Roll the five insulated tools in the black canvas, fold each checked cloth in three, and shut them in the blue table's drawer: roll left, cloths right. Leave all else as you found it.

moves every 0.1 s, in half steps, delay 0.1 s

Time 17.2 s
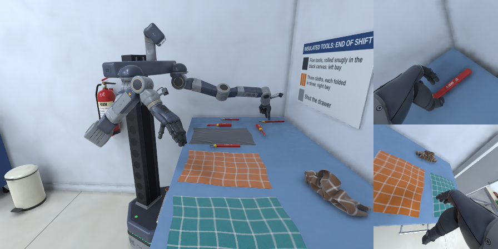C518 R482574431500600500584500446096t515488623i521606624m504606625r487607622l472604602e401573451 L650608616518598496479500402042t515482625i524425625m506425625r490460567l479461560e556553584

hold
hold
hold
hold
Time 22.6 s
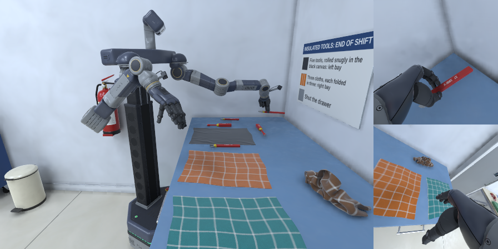C518 R482556431500600500584500446096t515488623i521606624m504606625r487607622l472604602e401555450 L647594613518598494473499404013t515467624i523438625m507440625r490457556l478458551e553542577

L437496471500524498500
L433496470500526500500
L433498470500528500500e443530441
L435498471500528500500
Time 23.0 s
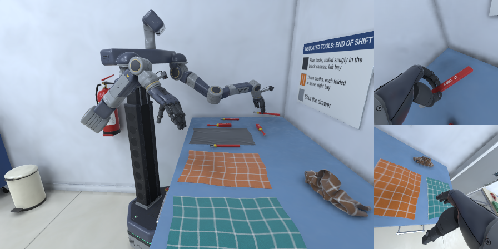C518 R482556430500600500584500446096t515488623i521606624m504606625r487607622l472604602e401555450 L633594605518598491455500411013t515467624i523438625m507440625r490457556l478458551e540552561

L437498471502526500500
L438498469502526500500
L440498469500526502500
L442498469498528502500
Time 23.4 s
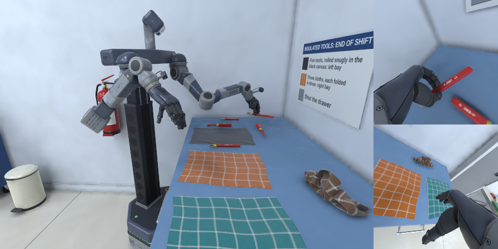C518 R482556430500600500584501446096t515488623i521606624m504606625r487607622l472604602e401555450 L619594598516598488437501422013t515467624i523438625m507440625r490457556l478458551e527559551

L444500469498528500500
L444500469500526500500e449520485
L446500469500526500500
L446500467500528500500
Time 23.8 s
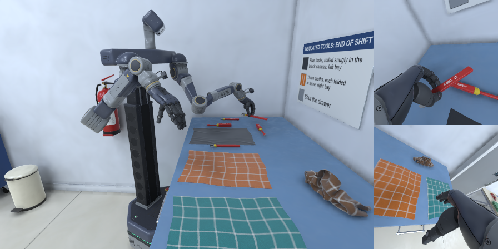C518 R482556430500600500584500446096t515488623i521606624m504606625r487607622l472604602e401555450 L607594590513598485423501437013t515467624i523438625m507440625r490457556l478458551e515564547

L448500469500528502500
L450500469498526502500
L450504469498526500500
L450506469500528500500
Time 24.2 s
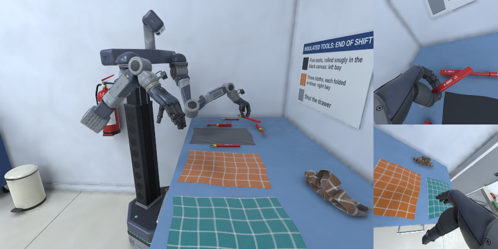C518 R482556430500600500584500446096t515488623i521606624m504606625r487607622l472604602e401555450 L596594583509598483411501454013t515467624i523438625m507440625r490457556l478458551e503570548

R498498502 L452508469500528502500t504472488e455520510
L454510469498528502500e457518512
L454510469498526500500e455520518
L454512469500526500500
